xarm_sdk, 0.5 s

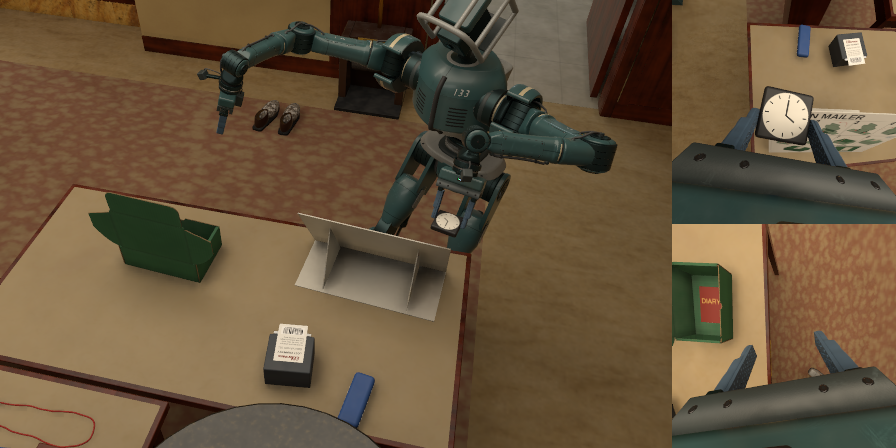R 565 -486 309, 17 -21 -96, -76 -65 1, 82. L 481 278 346, 49 12 -86, 24 -97 0, 67. Base. Camera 1533 776 1470, -54 -44 -72, -66 75 2
right.set_servo_cartesian([564.8, -486.4, 308.8, 179.3, -15.7, -49.1])
right.set_gripper_position(630)
left.set_servo_cartesian([481.3, 278.2, 345.7, 180.0, -30.4, 14.0])
left.set_gripper_position(520)
base.move(0.0, 0.0, 0.0)

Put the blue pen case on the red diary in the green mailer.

right.set_servo_cartesian([565.0, -486.5, 308.6, 179.4, -15.7, -49.1])
left.set_servo_cartesian([481.5, 278.4, 346.0, 180.0, -30.4, 14.0])
left.set_gripper_position(471)
base.move(32.6, -42.8, 17.5)
